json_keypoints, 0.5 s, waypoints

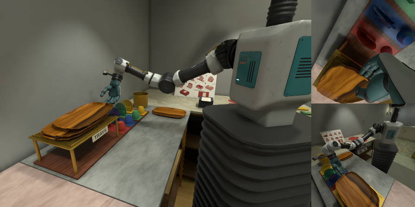R 613 -399 204, 48 84 -24, -12 -21 -97, 31, tips 15 24 125, 21 69 125, 4 70 125, -12 70 122, -28 71 109. Base. Camera 467 410 445, -17 -93 -32, -98 18 2
{"arm": {"points": [555.6, -500.4, 233.0, 616.4, -394.0, 228.8, 610.4, -404.6, 179.5], "thumb": [15.3, 23.8, 124.6], "index": [20.8, 69.0, 125.4], "middle": [3.7, 70.1, 125.4], "ring": [-12.4, 69.6, 121.6], "little": [-27.7, 71.4, 109.5]}, "base": [0.0, 0.0, 0.000]}

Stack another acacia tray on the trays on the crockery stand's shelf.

{"arm": {"points": [576.5, -464.4, 229.2, 637.4, -358.1, 225.0, 631.5, -368.6, 176.1], "thumb": [15.3, 23.1, 124.4], "middle": [4.7, 69.2, 125.5], "ring": [-12.5, 69.8, 121.7], "little": [-27.6, 71.6, 109.5]}, "base": [0.0, 0.2, 0.000]}
